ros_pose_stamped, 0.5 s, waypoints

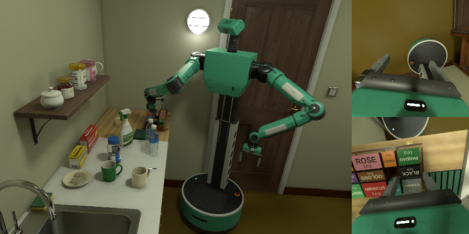R 277 -482 1005, -9 15 -99, 86 51 0, 69. L 289 300 882, 0 0 -100, 0 -100 0, 110. Base. Camera 1778 488 1804, -81 -42 -41, -48 87 6
right_pose: {position: {x: 0.2773, y: -0.4822, z: 1.0046}, orientation: {x: -0.491, y: -0.867, z: -0.041, w: 0.076}}
right_gripper: {position: 0.0687}
left_pose: {position: {x: 0.2894, y: 0.3003, z: 0.8817}, orientation: {x: -1.000, y: 0.000, z: 0.001, w: 0.000}}
left_gripper: {position: 0.1100}
base: {forward: 0.0000, left: 0.0000, turn_left: 0.000}

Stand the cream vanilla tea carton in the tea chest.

right_pose: {position: {x: 0.3283, y: -0.5958, z: 1.0186}, orientation: {x: -0.205, y: -0.977, z: -0.013, w: 0.050}}
right_gripper: {position: 0.0467}
left_pose: {position: {x: 0.2896, y: 0.2995, z: 0.8819}, orientation: {x: -1.000, y: 0.000, z: 0.001, w: 0.001}}
base: {forward: 0.0000, left: 0.0001, turn_left: 0.000}
